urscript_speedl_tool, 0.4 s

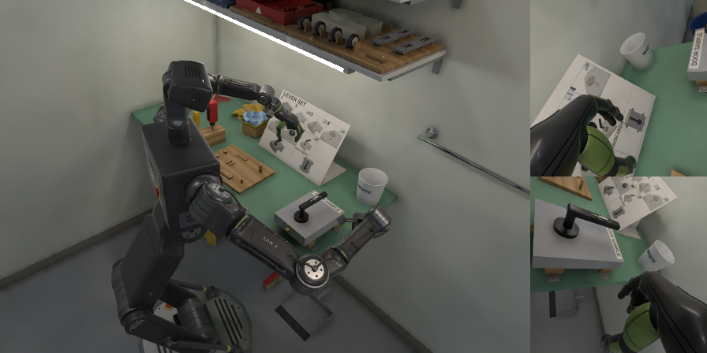R 357 1026 948, 1 100 0, 2 0 100, 40, tips 15 9 125, 15 85 125, 6 44 74, -10 40 66, -21 39 59. L 137 948 1446, 1 100 3, -100 1 2, 57, tips 15 -11 124, 24 -82 125, 6 -83 125, -10 -40 66, -21 -40 59. Base. Camera 1147, 2 63 78, 100 -4 0

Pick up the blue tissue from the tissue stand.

speedl(in_tool([0.001, 0.001, 0.000, 0.00, 0.00, 0.00]), a=5) # right
rq_move(147) # right
set_thumb([0.000, 0.000, 0.000]) # right
set_index([0.000, 0.000, 0.000]) # right
set_middle([0.000, 0.000, 0.000]) # right
set_ring([0.000, 0.000, 0.000]) # right
set_little([0.000, 0.000, 0.000]) # right
speedl(in_tool([-0.216, 0.105, 0.007, 0.00, 0.03, -0.61]), a=5) # left
rq_move(104) # left
set_thumb([0.000, 0.000, 0.000]) # left
set_index([0.000, 0.000, 0.000]) # left
set_middle([0.000, 0.000, 0.000]) # left
set_ring([0.000, 0.000, 0.000]) # left
set_little([0.000, 0.000, 0.000]) # left
set_base([0.000, 0.000, 0.000])
